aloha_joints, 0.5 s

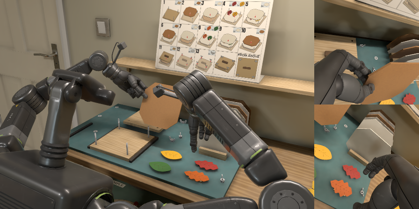R joints 152 66 -76 122 99 -103 57, 443 -264 162, 0 0 -100, 100 0 0, 60, tips 15 9 125, 24 84 125, 7 84 125, -10 41 66, -21 39 59. L joints 130 36 -73 85 106 -68 86, 619 25 190, -21 -82 -53, -92 -2 40, 0, tips 16 -39 124, 23 -53 125, 7 -52 125, -10 -43 56, -22 -41 51. Torso joints 56. Base. Camera -238 -512 578, 80 46 -39, 49 -87 -1
[2.265, 0.625, -1.270, 1.492, 1.853, -1.195, 1.494, 0.00, 0.016, -0.039, 0.124, 0.023, -0.053, 0.125, 0.007, -0.052, 0.125, -0.010, -0.043, 0.056, -0.022, -0.041, 0.051, 2.657, 1.151, -1.329, 2.129, 1.726, -1.796, 0.995, 0.62, 0.015, 0.009, 0.125, 0.024, 0.084, 0.125, 0.007, 0.084, 0.125, -0.010, 0.041, 0.066, -0.021, 0.039, 0.059, 0.056, 0.000, 0.000, 0.000]

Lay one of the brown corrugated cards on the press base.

[2.327, 0.611, -1.310, 1.303, 2.174, -1.613, 1.652, 0.00, 0.016, -0.056, 0.117, 0.022, -0.046, 0.122, 0.005, -0.042, 0.119, -0.010, -0.043, 0.056, -0.021, -0.041, 0.051, 2.663, 1.148, -1.325, 2.125, 1.730, -1.801, 0.995, 0.63, 0.015, 0.009, 0.125, 0.024, 0.084, 0.125, 0.007, 0.084, 0.125, -0.010, 0.041, 0.067, -0.021, 0.039, 0.059, 0.055, 0.000, 0.000, 0.000]
